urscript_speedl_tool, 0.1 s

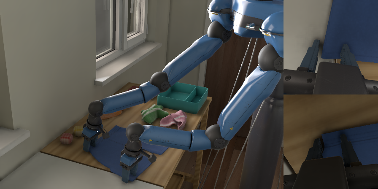R -213 859 1384, -18 97 16, 53 -4 85, 41. L -16 860 1166, -8 99 10, 55 -4 83, 47. Base. Camera 875, 2 39 92, 100 -4 0

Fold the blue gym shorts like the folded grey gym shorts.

speedl(in_tool([-0.005, 0.016, -0.009, 0.06, -0.03, 0.02]), a=5) # right
rq_move(177) # right
speedl(in_tool([-0.002, 0.018, 0.000, 0.00, 0.00, 0.00]), a=5) # left
rq_move(177) # left
set_base([0.000, 0.000, 0.00])
